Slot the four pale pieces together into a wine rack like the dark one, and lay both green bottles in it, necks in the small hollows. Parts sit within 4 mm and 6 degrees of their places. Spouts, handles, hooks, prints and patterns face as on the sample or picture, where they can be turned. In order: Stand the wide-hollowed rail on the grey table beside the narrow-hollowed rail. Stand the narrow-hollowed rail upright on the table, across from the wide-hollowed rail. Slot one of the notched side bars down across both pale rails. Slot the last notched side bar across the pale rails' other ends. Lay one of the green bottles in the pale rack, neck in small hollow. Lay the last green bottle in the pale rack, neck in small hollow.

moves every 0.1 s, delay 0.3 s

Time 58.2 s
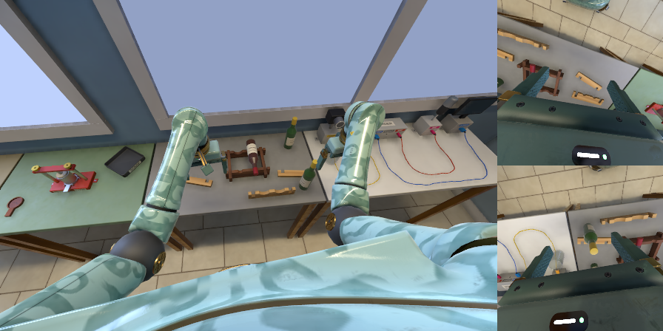C556 R576643349500600501402500478110e555607282 L466636333499600500402499478110e449600265 E488555

hold
R501500500
R504500500500497498500
R509501500500492495500
R514502501500487492500 L500499499
R521502502500482489500e503501498
R527501504500476486500e503501498
R532499506498471483500e505502497
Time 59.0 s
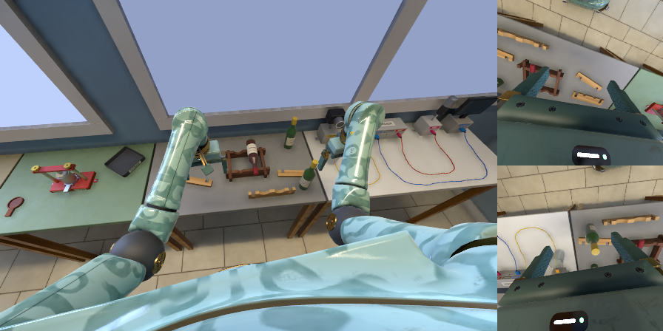C556 R578643350503600501404504473110e556607281 L467636333499600500402499478110e449600265 E488555

R536497508496467479500e507502496
R538495511494462476500e508502495
R540491515492458473500e510502494
R541486519489455470500e511503494
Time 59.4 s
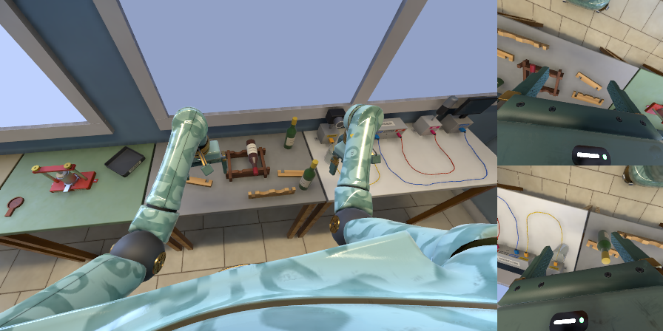C556 R589644352522597504420521443110e558607281 L466636333499600500402499478110e450600265 E488555

R539482523485452466500e511503494
R534478528481450463500e512502493
R527474533478449459500e513502493
R519471536475449455500e514502492
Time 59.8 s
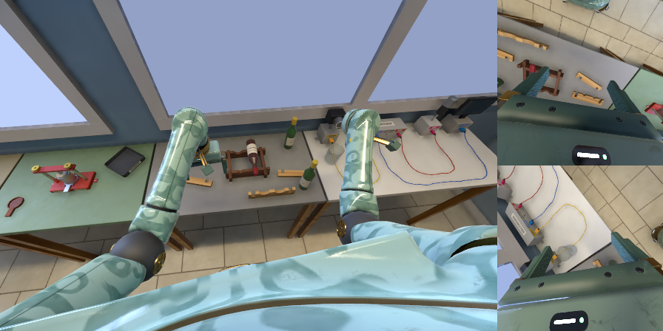C556 R605640358552584516477532408110e562608279 L466636333499600500402499478110e449600265 E488555

R510471538473450452500e514502491
R499471539472451448500e515502491
R488474539472453445500e516501490
R479477537473455442500e516500491
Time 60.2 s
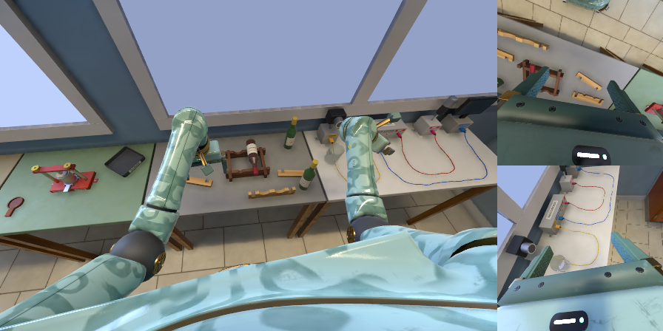C556 R617630371573554541554491416110e568609277 L466636333499600500402499478110e449600265 E488555

R473483533475458440500e517500491
R468489527478461439500e518499492
R468495521481463440500e519498493
R472500514484466442500e520496494
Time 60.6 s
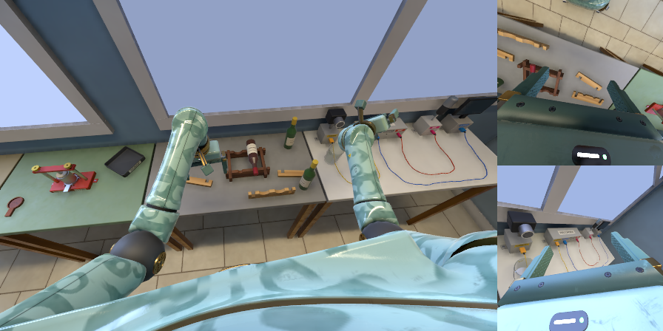C556 R613619388563521574553418478110e574609274 L467636333499600500402499478110e449600265 E488555

R476504508488469444500e520495496
R481509502491471447500e521494497
R485512498493472451500e520493498
R490514494495474454500e520492499
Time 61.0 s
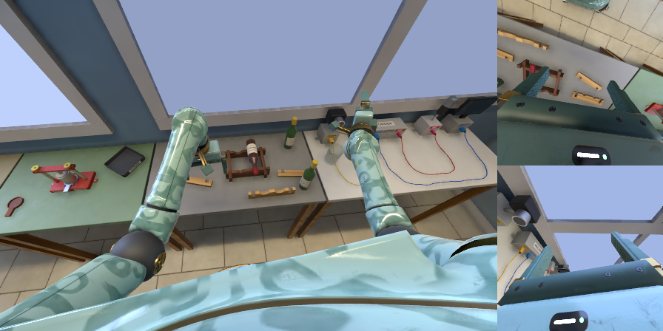C556 R601616397528504596470405513110e581608271 L467636333499600500402499478110e450600265 E488555

R495515490496475459500
R498516487497477463500
R499516486498479467500
R500515485499480471500
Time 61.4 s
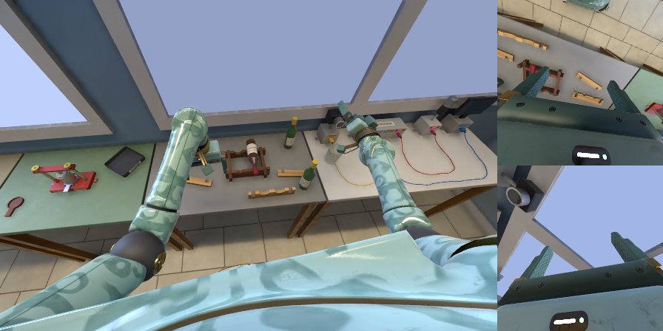C556 R594621397492507599412452496110e589605271 L467636333499600500402499478110e449600265 E488555

R501513485500482476500
R502511486500485480500
R502510488500488484500
R502507490500490488500
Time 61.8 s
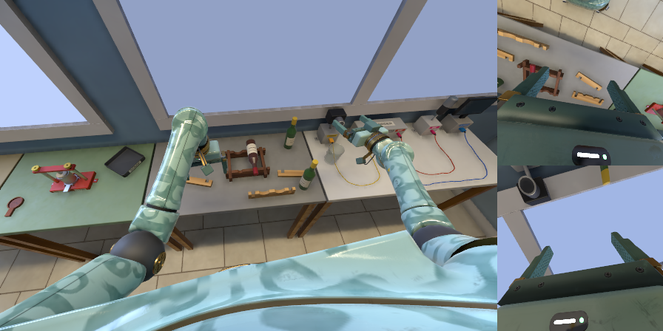C556 R593628391468520593405499467110e596602270 L466636333499600500402499478110e449600265 E488555

R501505492500493492500
R501503496500496495500
R500501498
hold
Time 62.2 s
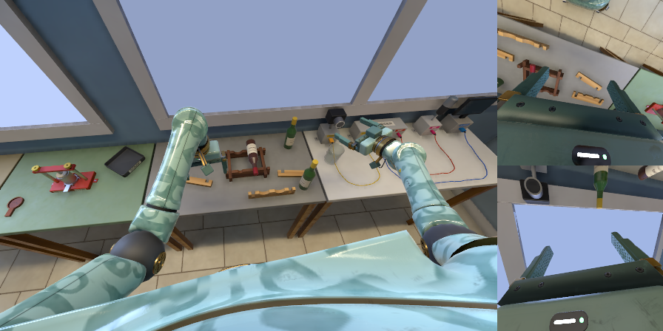C556 R594633386457529586416522450110e599600270 L466636333499600500402499478110e449600265 E488555

hold
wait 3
L500499500e483498505
Le467494510
L499500500e460490513
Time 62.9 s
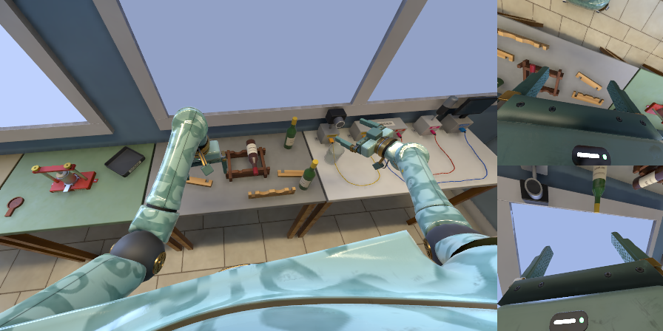C556 R595633385455531584419526448110e600600270 L466636333499600500402499478110e449600265 E488555

Le460486514
L500499499e462482516
Le465478516
Le468475517
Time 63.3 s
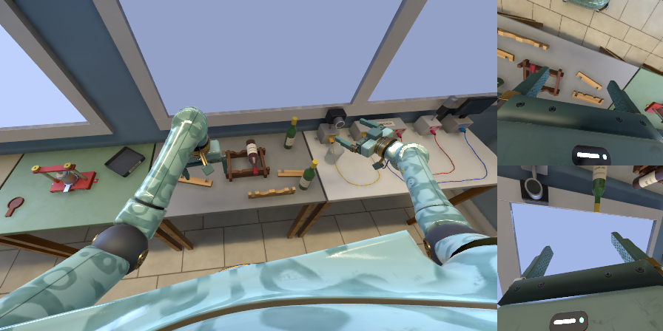C556 R595634385455531584419526448110e600600270 L467636334499600501402499478110e439598268 E488555

Le471471517
Le475469518
L500499499e479467517
Le484466517
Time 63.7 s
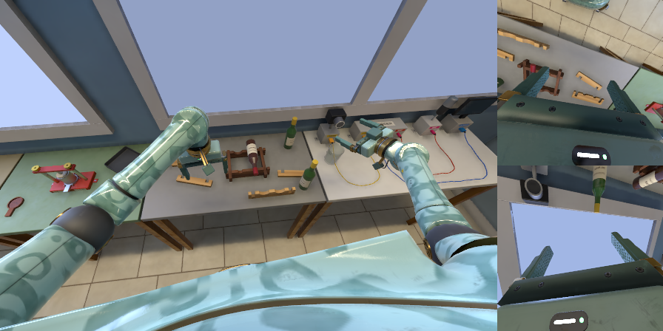C556 R595633385455531584419526448110e600600270 L467636333498600501402499478110e424589275 E488555

Le488465516
Le492464516
L500499500e495464515
Le498472511
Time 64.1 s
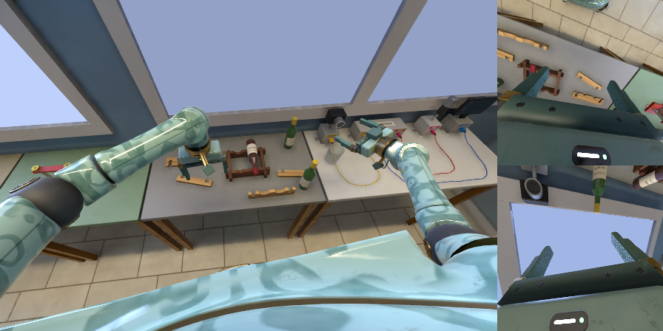C556 R595634385456531584419526448110e600600270 L467636333499600501402499478110e416576282 E488555

hold
hold
L500500499
hold
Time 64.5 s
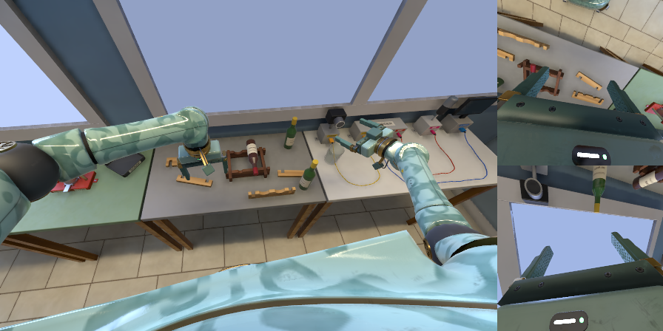C556 R595634385455531584419526448110e600600270 L466636333499600501402499478110e413562288 E488555

hold
R500499500
Re500504499 L500499499e499500501
Re502507498 Le498501502
Re505508496 Le497503502
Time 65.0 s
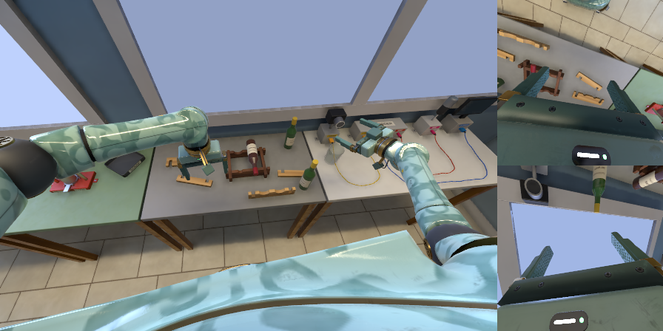C556 R595633385455531584419526448110e600600270 L467636333499600501402499478110e413562288 E488555

R500498500e508508496 Le496504502
Re509510496 L500498500e496505503
Re510512496 Le496506503
Re510513496 Le495507503
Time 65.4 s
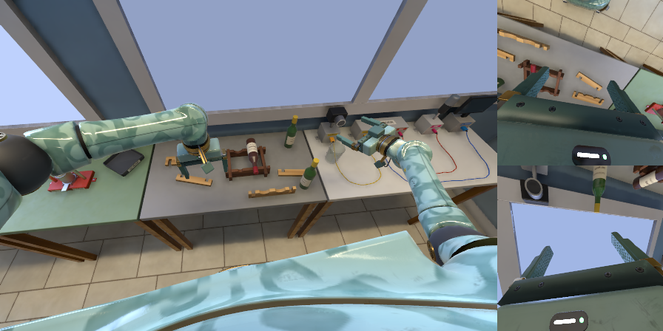C556 R595630385456531584419526448110e601599269 L467633333499600501402499478110e413559288 E488555

Re511513496 Le495508503
Re512513497 Le495508504
Re513513497 Le495508504
Re513512498 Le495508504
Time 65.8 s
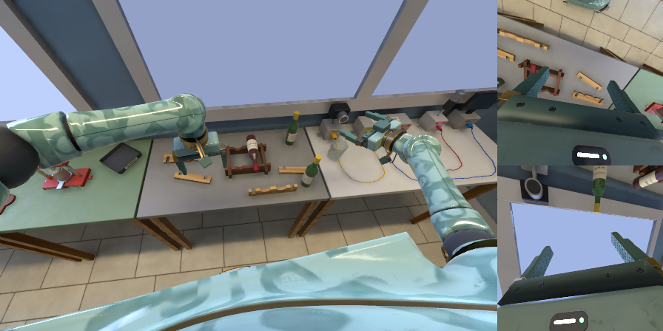C556 R595623384456531584419526448110e606596266 L467626332499600501402499478110e411554289 E488555

R500499500e512512498 Le496508504
Re511511499 Le496508504
Re511511499 Le496508504
Re511510499 Le496508504
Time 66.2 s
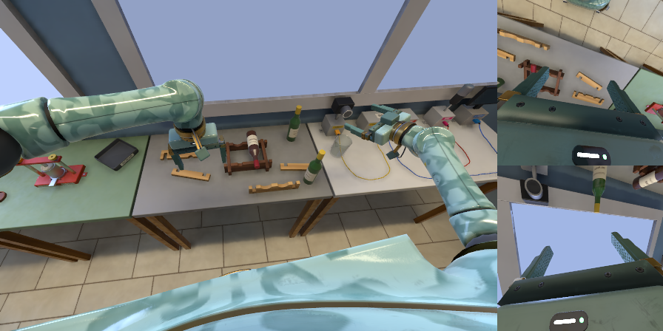C556 R595614382456531584419526448110e611592263 L467616331499600501402499478110e409549289 E488555

R500499500e511509500 L500500499e497507504
Re509508500 Le497506504
R500500500e508507500 Le498506503
Re506506501 L500500500e498505503
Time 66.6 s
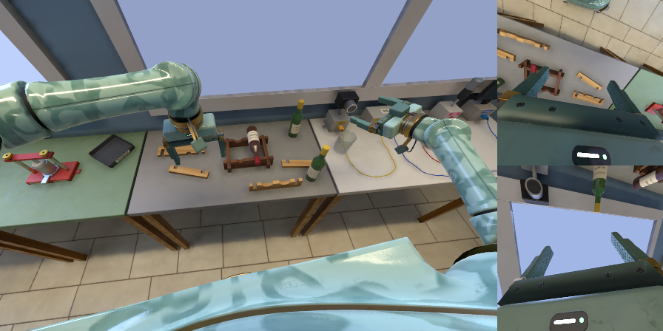C556 R596605380456531584419526448110e617588261 L468607329499600501402499478110e408543288 E488555

Re504505500 Le499504502
Re503504500 Le499503501
R499501499
R499501499 L500501499
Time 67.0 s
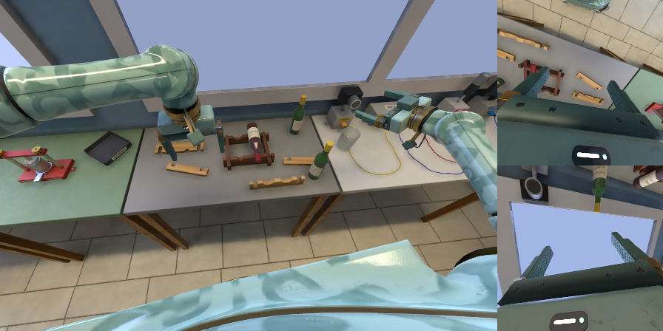C556 R596598379456531584419526448110e621584260 L468601327499600501402499478110e407539288 E488555

hold
hold
hold
R494501499498498498500
